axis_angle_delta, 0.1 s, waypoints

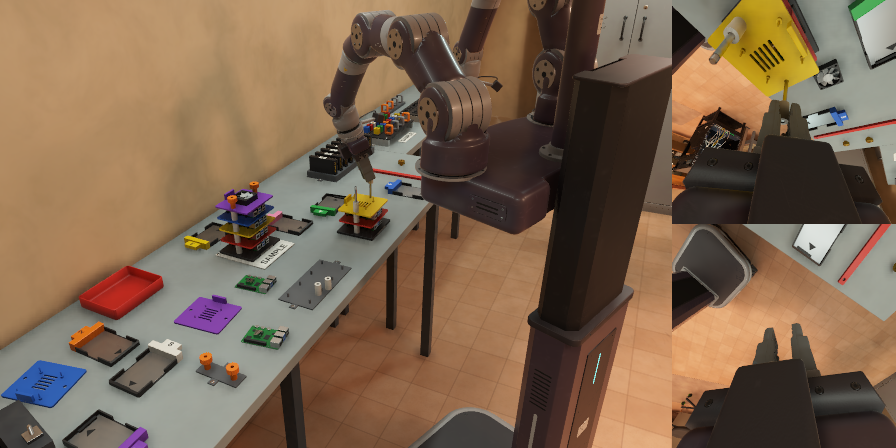R 391 -294 1067, 0 0 -100, 87 -50 0, 21. L 490 -17 995, -14 -31 -94, 91 -41 0, 13. Base. Camera -529 978 1604, 67 -57 -47, -66 -75 -4

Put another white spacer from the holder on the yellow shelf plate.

right position: 0.0 0.0 0.0
left position: 0.1 0.1 -3.9; rotation: 0.13 0.58 0.80 0.7; gripper: 0.0
base: 0.0 0.0 0.0
